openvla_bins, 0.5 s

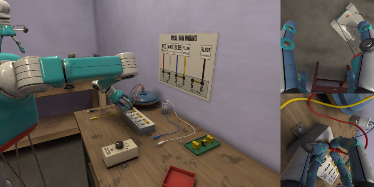R -63 76 965, 74 62 26, 52 -28 -81, 9, tips 0 -6 121, 16 0 121, 0 17 122, -10 0 123. L -691 -226 895, 1 95 33, 99 4 -14, 126, tips 0 73 123, 73 0 123, 0 -73 123, -73 0 123. Base. Camera 443, -1 -94 -33

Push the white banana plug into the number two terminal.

126 112 94 120 114 146 67 128 119 129 130 128 129 128 131 129 121 128 129 128 128 128 128 128 128 255 128 128 128 128 128 128 128 128 128 128 128 128 128 128 128
